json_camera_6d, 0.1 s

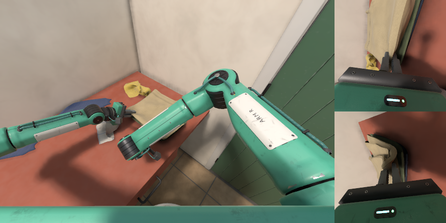R -51 100 675, 40 -14 90, -38 87 31, 9. L -193 10 754, 62 -2 79, -37 88 31, 8. Base. Head 0 48. Camera 1451, 0 -67 -75
{"right": {"position": [-0.051, 0.100, 0.675], "rotation": [0.834, 0.465, -0.297, -0.379, 0.874, 0.306], "gripper": 0.009}, "left": {"position": [-0.193, 0.010, 0.754], "rotation": [0.694, 0.483, -0.533, -0.371, 0.876, 0.309], "gripper": 0.008}, "base": [0.000, 0.000, 0.000], "head": [-0.001, 0.839]}

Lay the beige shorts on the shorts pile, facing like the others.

{"right": {"position": [-0.050, 0.101, 0.675], "rotation": [0.834, 0.465, -0.298, -0.379, 0.874, 0.304], "gripper": 0.025}, "left": {"position": [-0.193, 0.011, 0.755], "rotation": [0.694, 0.482, -0.535, -0.371, 0.876, 0.309], "gripper": 0.026}, "base": [0.000, 0.000, 0.000], "head": [-0.003, 0.839]}
